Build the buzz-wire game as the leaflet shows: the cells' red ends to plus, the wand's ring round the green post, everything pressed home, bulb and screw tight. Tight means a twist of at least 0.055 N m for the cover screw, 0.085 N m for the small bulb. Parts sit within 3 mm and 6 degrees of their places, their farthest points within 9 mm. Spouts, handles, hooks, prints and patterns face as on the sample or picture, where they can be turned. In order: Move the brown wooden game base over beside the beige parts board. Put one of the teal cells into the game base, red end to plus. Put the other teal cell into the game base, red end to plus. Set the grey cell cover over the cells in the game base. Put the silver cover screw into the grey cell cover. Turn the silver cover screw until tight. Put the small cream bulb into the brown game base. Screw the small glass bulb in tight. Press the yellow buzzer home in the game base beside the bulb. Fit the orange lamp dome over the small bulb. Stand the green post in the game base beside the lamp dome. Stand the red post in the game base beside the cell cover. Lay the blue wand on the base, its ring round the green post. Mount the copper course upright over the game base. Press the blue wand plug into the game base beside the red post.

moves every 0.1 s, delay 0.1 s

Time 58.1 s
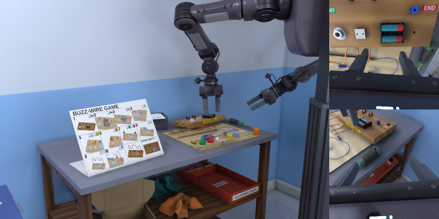C513 R607593662416555507509500600110e720511625 L556596641506599490581501559065e522486593

L493505519499495499500
L497503508500498500500
hold
hold
hold
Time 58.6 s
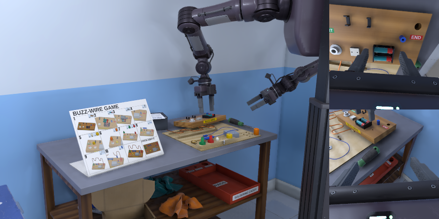C513 R607593662416555507509500600110e720511625 L552598651509599489576501565065e526489600

hold
hold
L501505498
L501510498
L501511498
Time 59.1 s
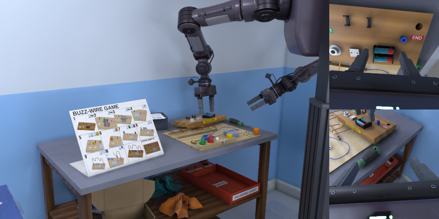C513 R607593662416555507509500600110e720511625 L552599651509599489576501565065e526489600

L502509498500499500500
L502507498
L501504499
L500501499
hold
